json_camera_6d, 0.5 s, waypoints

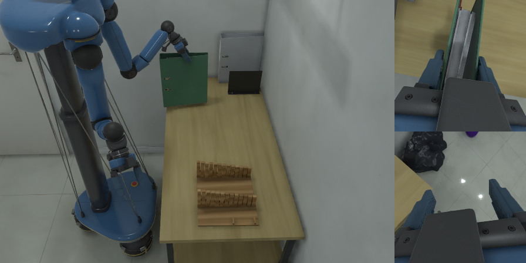R -249 213 1280, 30 95 4, -57 21 -79, 94. L -53 -437 1999, 50 61 62, 9 67 -73, 55. Base. Camera 2155, 1 -74 -67
{"right": {"position": [-0.249, 0.213, 1.280], "rotation": [0.766, -0.213, -0.607, -0.570, 0.212, -0.794], "gripper": 0.094}, "left": {"position": [-0.053, -0.437, 1.999], "rotation": [0.863, -0.423, -0.276, 0.094, 0.672, -0.734], "gripper": 0.055}, "base": [0.000, 0.000, 0.000]}

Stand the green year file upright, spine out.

{"right": {"position": [-0.250, 0.214, 1.279], "rotation": [0.765, -0.213, -0.608, -0.571, 0.214, -0.793], "gripper": 0.094}, "left": {"position": [-0.055, -0.441, 1.993], "rotation": [0.867, -0.416, -0.274, 0.094, 0.676, -0.731], "gripper": 0.045}, "base": [0.004, 0.011, 0.000]}
